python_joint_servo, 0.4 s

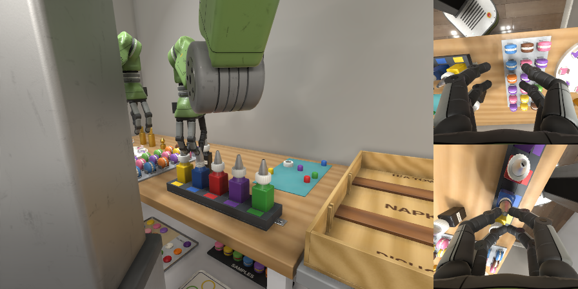R joints -20 -57 81 86 125 141 -19, 326 -106 999, 0 0 -100, -96 26 0, 9, tips 18 -13 147, 18 12 146, -18 8 147, -18 -3 146. L joints -15 -29 83 61 113 156 -3, 435 101 1045, 0 0 -100, 66 75 0, 52, tips 19 34 146, 18 -34 146, -18 -34 146, -18 34 146. Torso joints 826. Base. Camera -285 -227 1170, 96 8 -25, 7 -100 -4
right.servo_j([-0.358, -0.992, 1.411, 1.496, 2.188, 2.461, -0.331])
right.gripper.move(0.009)
right.move_thumb(0.018, -0.013, 0.147)
right.move_index(0.018, 0.012, 0.146)
right.move_middle(-0.018, 0.008, 0.147)
right.move_ring(-0.018, -0.003, 0.146)
left.servo_j([-0.264, -0.504, 1.455, 1.071, 1.979, 2.719, -0.055])
left.gripper.move(0.052)
left.move_thumb(0.019, 0.034, 0.146)
left.move_index(0.018, -0.034, 0.146)
left.move_middle(-0.018, -0.034, 0.146)
left.move_ring(-0.018, 0.034, 0.146)
torso.move(0.826)
base.move(0.000, 0.000, 0.000)

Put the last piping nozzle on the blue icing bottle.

right.servo_j([-0.358, -0.993, 1.416, 1.495, 2.185, 2.465, -0.333])
right.gripper.move(0.012)
right.move_thumb(0.018, -0.015, 0.147)
right.move_index(0.018, 0.013, 0.146)
right.move_middle(-0.018, 0.009, 0.147)
right.move_ring(-0.018, -0.004, 0.146)
left.gripper.move(0.053)
left.move_thumb(0.019, 0.035, 0.146)
left.move_index(0.018, -0.034, 0.147)
left.move_middle(-0.018, -0.035, 0.147)
left.move_ring(-0.018, 0.035, 0.146)
